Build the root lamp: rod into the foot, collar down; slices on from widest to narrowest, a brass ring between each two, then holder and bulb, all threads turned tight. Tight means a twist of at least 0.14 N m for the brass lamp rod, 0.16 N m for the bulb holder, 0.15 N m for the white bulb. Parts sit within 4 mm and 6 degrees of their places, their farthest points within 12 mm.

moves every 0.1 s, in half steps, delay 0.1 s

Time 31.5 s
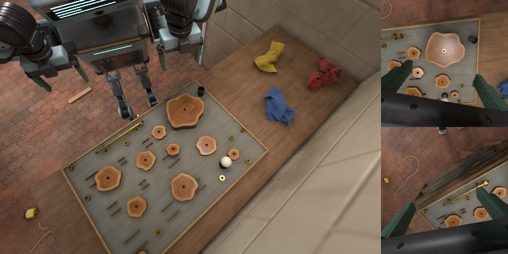C566 R403630346500600500593500537110e331603349 L499620363500600500593500537110e526601425

hold
R500494500e504508491 L500494500
R500482502e514518475 L500482502e498484501
R500468502e522516468 L500466502498500500500e497468503
R500454502498500500500e519496480 L500452502e495458505
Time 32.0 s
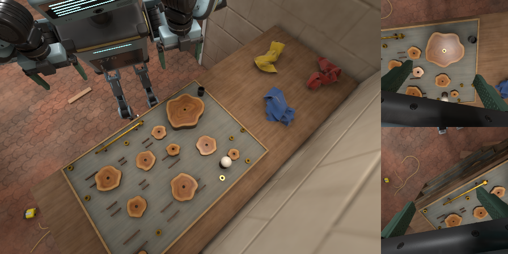C566 R403627347500600500593500537110e332604347 L499617363500600500593500537110e525599425

R500444502e511470496 L497444503e489452502
R498448501e503458507 L497446503e489452502
R500452502e500454510 L500450502e491452504
R500458500500500500500e498456508 L500458500e495458505
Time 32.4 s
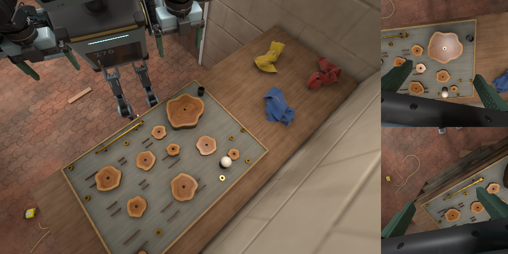C566 R402615347500600499593500537110e335599345 L498604364500600499593500537110e523589426

R500456500e498456510 L500458500498500500500e495456505
R500458500e498458510 L500458500e493458504
R500464502e500462510 L500462500e493462503
R500468500e500464508 L500468498e492464500
